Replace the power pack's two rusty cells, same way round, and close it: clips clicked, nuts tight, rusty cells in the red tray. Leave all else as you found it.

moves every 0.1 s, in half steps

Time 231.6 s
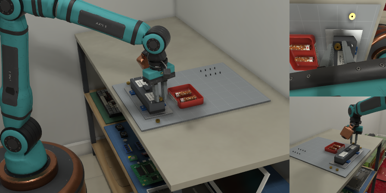C528 R500710644501600500421501438022

R498498501500480500500
R498498501500564500500
R498498501498618501500
R498498501498638501500
R498498501500644500500
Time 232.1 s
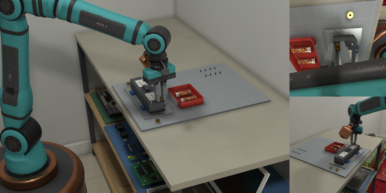C528 R500710644500600500407500462014

R498498501500646500500
R498498501499646498500
R498498501499646498500
R498498501499646498500
R498498501500646500500
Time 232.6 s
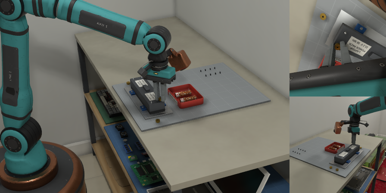C528 R500710644500600500419500559014

R498498501500644500500
R498498501500644500500
R498498501498644501500
R498498501498646501500
R498498501498646501500
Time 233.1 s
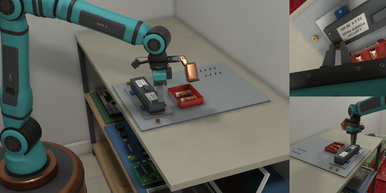C528 R500710644500600501497499600014

R498498501497646500500
R498498501497646500500
R498498501498646501500
R498498501498646501500
R498498501500644500500
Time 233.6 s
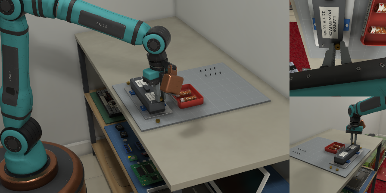C528 R500710644500600500589500546014

R498498501500644500500
R498498501498644501500
R498498501498646501500
R498498501500646500500
R498498501500646500500
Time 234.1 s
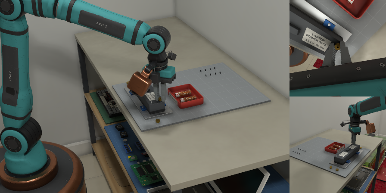C528 R500710644500600500586500449014

R498498501500646500500
R498498501500646500500
R498498501500642500500
R498498501500608500500
R498498501500564500500
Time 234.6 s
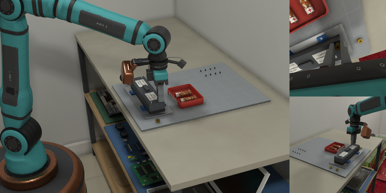C528 R500710644500600500506500400014

hold
hold
hold
hold
R498498501502456499510
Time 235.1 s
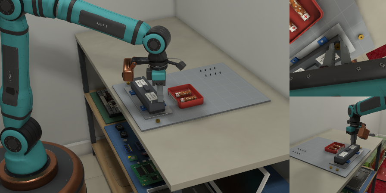C528 R500710644500600499495499400014

R498498501502410499508
R498498501500372500500
R497496502500360500500
R497496502500356500500
R498496501500354500500
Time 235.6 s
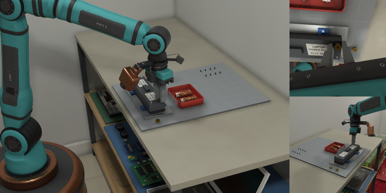C528 R500710644500600500558500418022

R498498501500354500500
R498498501500354500500
R498498501499356498500
R498496501499356498500
R498496501499354498500
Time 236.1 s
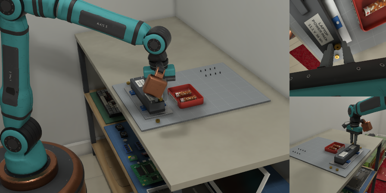C528 R500710644500600500599500516022

R497498502500354500500
R497498502500354500500
R498498501502356499500
R498496501502356499500
R498496501502356499500
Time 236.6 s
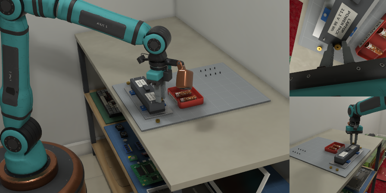C528 R500710644500600500539500592022

R498498501500354500500
R498498501500354500500
R498498501502354499500
R498498501502354499500
R497498500502354499500
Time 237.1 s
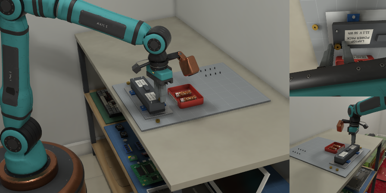C528 R500710644500600500442500581022

R497498500500354500500
R498496501500356500500
R498496501500356500500
R498496501500356500500
R498498501500354500500
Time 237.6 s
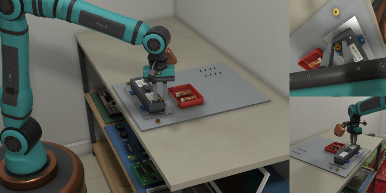C528 R500710644500600500400500494022

R498498501500354500500
R498498501500354500500
R498498501500396500478
R498498501500480500500
R498498501501564502500
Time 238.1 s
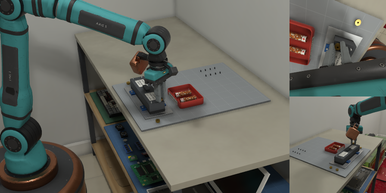C528 R500710644501600500436500423014

R498498501501618502500
R498498501500640500500
R498498501500646500500
R498498501500646500500
R498498501500644500500
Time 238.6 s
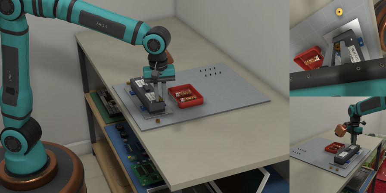C528 R500710644500600500400500503014

R498498501498644501500
R498498501498644501500
R498498501500646500500
R498498501500646500500
R498498501500646500500
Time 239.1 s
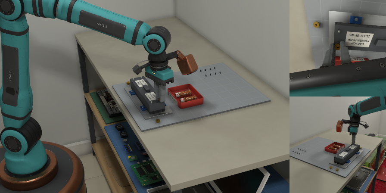C528 R500710644500600500441500580014

R498498501500646500500
R498498501500646500500
R498498501498644501500
R498498501498644501500
R498498501498644501500
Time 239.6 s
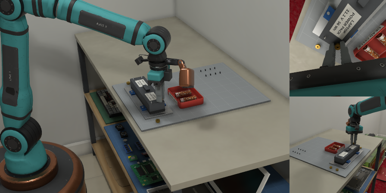C528 R500710644500600501537499593014

R498498501498646501500
R498498501498646501500
R498498501498646501500
R498498501498646501500
R498498501498644501500
